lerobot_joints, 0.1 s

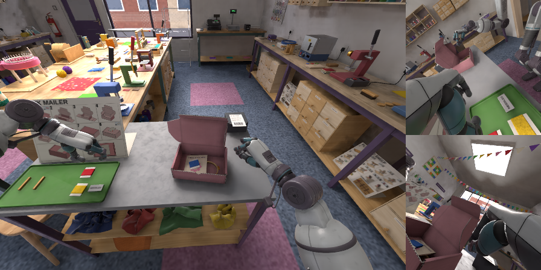R joints 14 23 -1 132 48 -33 -18, 617 -147 139, 68 40 -62, 54 30 78, 0, tips 20 48 154, 25 63 155, 9 54 93. L joints 60 74 -40 96 113 -77 -74, 600 460 102, 1 -1 -100, -8 100 -1, 34, tips 23 -21 139, 23 -96 141, 9 -55 93. Torso joints 482. Base. Head 0 42. Camera 198 0 602, 74 0 -67, 0 -100 0
{"right_j1.pos": 14.4, "right_j2.pos": 23.0, "right_j3.pos": -0.9, "right_j4.pos": 131.8, "right_j5.pos": 48.1, "right_j6.pos": -32.9, "right_j7.pos": -18.1, "right_grip.pos": 0, "right_thumb_x.pos": 19.8, "right_thumb_y.pos": 47.7, "right_thumb_z.pos": 154.4, "right_index_x.pos": 25.5, "right_index_y.pos": 63.4, "right_index_z.pos": 154.7, "right_middle_x.pos": 8.7, "right_middle_y.pos": 53.9, "right_middle_z.pos": 93.0, "left_j1.pos": 60.4, "left_j2.pos": 74.3, "left_j3.pos": -40.5, "left_j4.pos": 95.7, "left_j5.pos": 113.4, "left_j6.pos": -76.6, "left_j7.pos": -74.2, "left_grip.pos": 29, "left_thumb_x.pos": 23.3, "left_thumb_y.pos": -20.6, "left_thumb_z.pos": 138.8, "left_index_x.pos": 23.2, "left_index_y.pos": -95.9, "left_index_z.pos": 140.7, "left_middle_x.pos": 8.8, "left_middle_y.pos": -54.7, "left_middle_z.pos": 93.1, "t1.pos": 481.5, "forward.pos": 0.0, "left.pos": 0.0, "turn_left.pos": 0.0, "pan.pos": 0.0, "tilt.pos": 42.0}

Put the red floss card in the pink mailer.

{"right_j1.pos": 14.4, "right_j2.pos": 23.0, "right_j3.pos": -1.0, "right_j4.pos": 131.8, "right_j5.pos": 48.0, "right_j6.pos": -32.9, "right_j7.pos": -18.1, "right_grip.pos": 0, "right_thumb_x.pos": 21.0, "right_thumb_y.pos": 51.1, "right_thumb_z.pos": 153.7, "right_index_x.pos": 25.0, "right_index_y.pos": 64.0, "right_index_z.pos": 155.2, "right_middle_x.pos": 8.7, "right_middle_y.pos": 54.0, "right_middle_z.pos": 92.7, "left_j1.pos": 59.6, "left_j2.pos": 74.1, "left_j3.pos": -40.6, "left_j4.pos": 89.6, "left_j5.pos": 114.1, "left_j6.pos": -79.7, "left_j7.pos": -80.8, "left_grip.pos": 29, "left_thumb_x.pos": 23.4, "left_thumb_y.pos": -20.5, "left_thumb_z.pos": 138.8, "left_index_x.pos": 23.7, "left_index_y.pos": -96.0, "left_index_z.pos": 141.0, "left_middle_x.pos": 8.8, "left_middle_y.pos": -54.7, "left_middle_z.pos": 92.8, "t1.pos": 481.6, "forward.pos": 0.1, "left.pos": 0.1, "turn_left.pos": 0.0, "pan.pos": -0.1, "tilt.pos": 42.0}
